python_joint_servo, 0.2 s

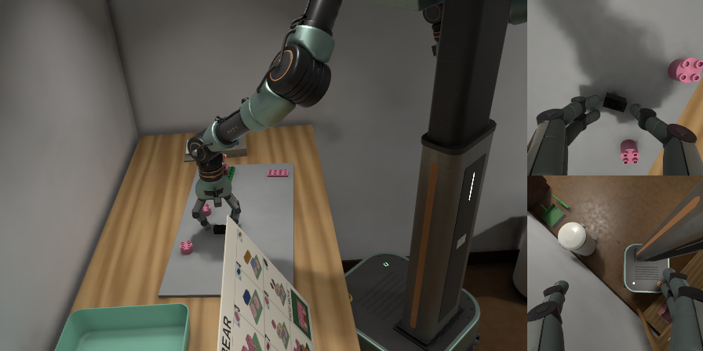R joints -58 4 140 0 -102 -91, 45 -256 204, -34 -6 -94, -7 100 -3, 126, tips 0 -75 146, 12 74 147, -12 74 147. L joints -26 45 74 52 -54 -136, 229 547 38, 0 0 -100, 53 85 0, 41, tips 0 30 145, 12 -28 146, -12 -28 146. Torso joints 902. Base. Camera -647 1112 839, 65 -54 -54, -67 -74 -7
right.servo_j([-1.007, 0.067, 2.447, -0.001, -1.788, -1.585])
right.gripper.move(0.126)
right.move_thumb(0.000, -0.075, 0.146)
right.move_index(0.012, 0.074, 0.147)
right.move_middle(-0.012, 0.074, 0.147)
left.servo_j([-0.449, 0.785, 1.292, 0.908, -0.938, -2.369])
left.gripper.move(0.041)
left.move_thumb(0.000, 0.030, 0.145)
left.move_index(0.012, -0.028, 0.146)
left.move_middle(-0.012, -0.028, 0.146)
torso.move(0.902)
base.move(0.000, 0.000, 0.000)

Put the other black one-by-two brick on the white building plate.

left.servo_j([-0.435, 0.771, 1.274, 0.898, -0.936, -2.381])
left.gripper.move(0.031)
left.move_thumb(0.000, 0.027, 0.145)
left.move_index(0.012, -0.026, 0.146)
left.move_middle(-0.012, -0.026, 0.146)
